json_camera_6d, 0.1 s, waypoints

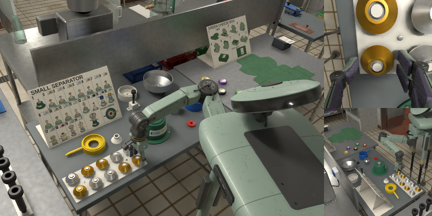R -116 240 1393, -7 75 65, -60 -55 57, 66. Base. Camera 1130, 8 -76 -65
{"arm": {"position": [-0.116, 0.240, 1.393], "rotation": [-0.793, 0.352, -0.497, -0.605, -0.554, 0.572], "gripper": 0.066}, "base": [0.000, 0.000, 0.000]}

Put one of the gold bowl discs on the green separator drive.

{"arm": {"position": [-0.116, 0.239, 1.393], "rotation": [-0.792, 0.347, -0.502, -0.605, -0.551, 0.575], "gripper": 0.054}, "base": [-0.001, 0.000, 0.000]}
